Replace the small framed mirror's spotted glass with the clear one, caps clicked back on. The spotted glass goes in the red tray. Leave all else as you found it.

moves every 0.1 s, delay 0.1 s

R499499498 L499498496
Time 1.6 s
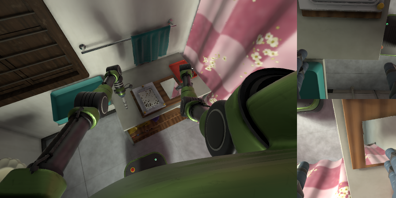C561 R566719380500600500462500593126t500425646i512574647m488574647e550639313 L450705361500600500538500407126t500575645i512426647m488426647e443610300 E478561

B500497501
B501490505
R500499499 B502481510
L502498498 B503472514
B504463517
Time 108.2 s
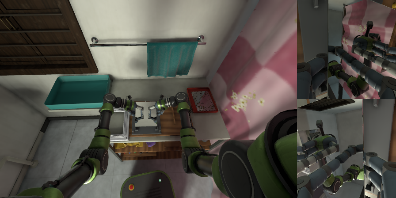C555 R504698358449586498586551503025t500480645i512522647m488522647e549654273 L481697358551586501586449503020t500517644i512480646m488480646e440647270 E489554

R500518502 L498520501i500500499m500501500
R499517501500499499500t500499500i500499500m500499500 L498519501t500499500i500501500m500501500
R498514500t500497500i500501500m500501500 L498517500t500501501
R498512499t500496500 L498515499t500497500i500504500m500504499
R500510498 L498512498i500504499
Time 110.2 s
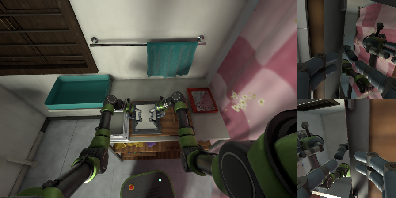C555 R510707360471596499596529504030t500476645i512523646m488523646e548654274 L474707358535594501594465504029t500523645i512477646m488477647e440647271 E489554

R490500500500500495500 L507500500500500509500
R491501499 L507501500
R494501499 L506501499
R499502498 L507501499
R503502498 L508502498
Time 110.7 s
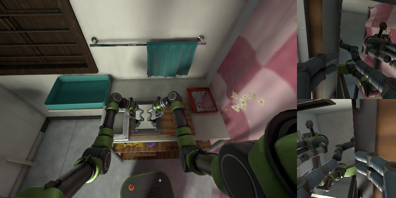C555 R507707360476597499597524504030t500476645i512523646m488523646e547654275 L476707359524597501597476504030t500524646i512477646m488476647e443647271 E489554

R506501497 L509502497m500501500
R507501497i500500501 L509502496i500502500m500502500
R505500496 L506502495
R502499495m500499500 L503499495i500504500m500504499
R499499494i500499500 L500499494
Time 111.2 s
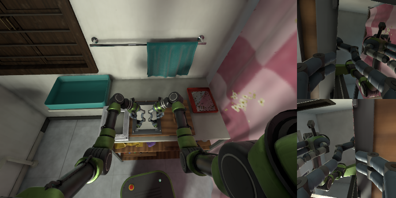C555 R509708359476597499597524504031t500476645i512524647m488524646e547654274 L479708358523597501597477504032t500524646i512474647m488474647e444647271 E489554

R497499494 L499499494m500505499
R496499496 L498500494i500505500m500505499
R496499497i500498499 L497500496i500505499m500505499
R496500499 L497500499
R498500501m500497500 L497499502m500504499
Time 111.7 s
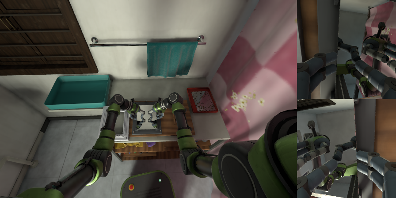C555 R508708358476597499597524504032t500476645i512525647m488525647e547654273 L478708356523597501597477504030t500524646i512477647m488477647e443648269 E489554

R502499502500500502500i500496499m500496500 L494498502500500498500
R506497501500500504500i500496499 L492497501500500496500
R507493501500500505500i500496499m500496499 L491493500500500494500
R506489500500500506500 L493489499501500494500i500499500m500499500
R505486500500500506500i500501500m500500499 L494486500501500493500i500498500m500497501
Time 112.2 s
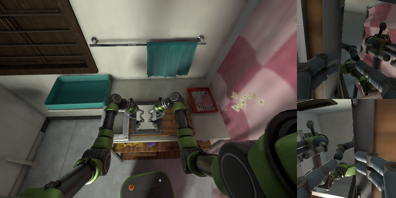C555 R509707358473596499596527504029t500476645i512522646m488522647e548654273 L476707357527596501596473504027t500524646i512480646m488480646e442647270 E489554

R504483500500500507500m500501500 L496484499500500493500i500497500
R503478500500500508500m500502500 L497479500500500492500
R502475501500500508500 L497474500500500492500
R502480500 L498479500
R501488500500500503500
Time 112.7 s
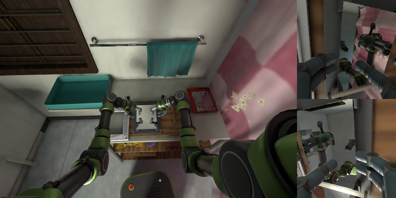C555 R511699359463593499593537504030t500476645i512523646m488523646e549654274 L474699358538593502593462504030t500524646i512477646m488477647e440647270 E489554

R500495499
L500498499
hold
hold
R504498499 L487500497501500500500t500508500i500492500m500492500
R508496499 L473501495502500501500t500516500i500484500m500484500
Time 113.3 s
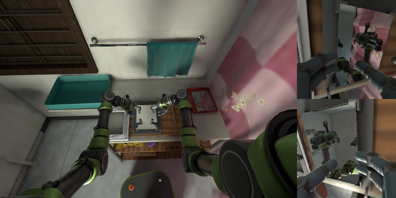C555 R511697359461592498592539504030t500476645i512523646m488523646e549654274 L474697358539592502592461504030t500524646i512477646m488477647e439647269 E489554

R513494500 L456502493503499503500
R516493500 L445503491504499504500
R520492500 L438503490504499504500
R523491500 L435504489504499504500
R525491500 L435504489504499504500m500499500
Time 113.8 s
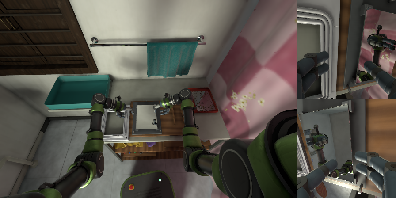C555 R516695359461592499592539504030t500476645i512523646m488523646e550654274 L457698355536593506593464503060t500539646i512462646m488462647e435649266 E489554

R525491500 L434504489504499505500
R524491500 L434504490504499505500
R522492500 L434504490504499505500
R518493499 L436504490503499505500
R515494499 L442506490503499504500
